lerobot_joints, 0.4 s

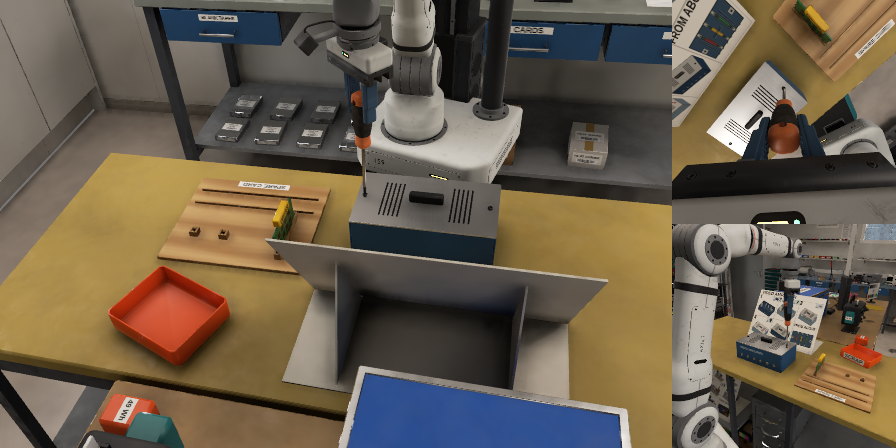R joints -13 8 85 0 86 40, 516 109 1149, 1 0 -100, -44 -90 -1, 31. Torso joints 399. Camera 1295 542 1712, -62 -40 -67, -49 87 -7
{"j1.pos": -13.3, "j2.pos": 8.4, "j3.pos": 85.3, "j4.pos": 0.2, "j5.pos": 85.9, "j6.pos": 39.7, "grip.pos": 28, "t1.pos": 398.7}

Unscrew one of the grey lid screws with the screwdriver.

{"j1.pos": -13.4, "j2.pos": 8.8, "j3.pos": 84.7, "j4.pos": 0.2, "j5.pos": 86.0, "j6.pos": 96.2, "grip.pos": 0, "t1.pos": 398.7}
